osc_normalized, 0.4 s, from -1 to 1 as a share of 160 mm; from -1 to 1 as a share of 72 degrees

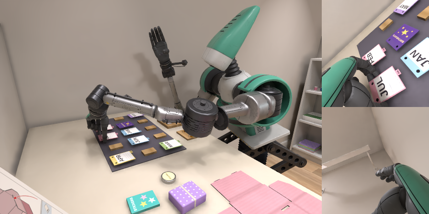R 451 -113 394, 27 88 39, 20 -45 87, 96, tips 15 -12 123, 21 106 124, 4 106 125, -13 107 122, -28 104 102. L 720 100 17, 1 -2 -100, -30 95 -2, 55, tips 15 -12 125, 24 -81 126, 6 -81 125, -10 -40 66, -21 -39 60. Base. Camera 578 820 362, -13 -94 -31, -99 14 -1

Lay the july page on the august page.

[0.000, 0.000, 0.000, 0.000, 0.000, 0.000, -1.00, 0.000, 0.000, 0.000, 0.000, 0.000, 0.000, 0.000, 0.000, 0.000, 0.000, 0.000, 0.000, 0.000, 0.000, 0.000, 0.003, 0.000, 0.092, 0.000, 0.000, 0.000, 0.20, 0.000, -0.016, -0.006, 0.000, 0.008, 0.000, 0.000, 0.014, -0.005, 0.001, 0.000, -0.022, 0.002, 0.000, -0.018, 0.000, 0.000, 0.000]
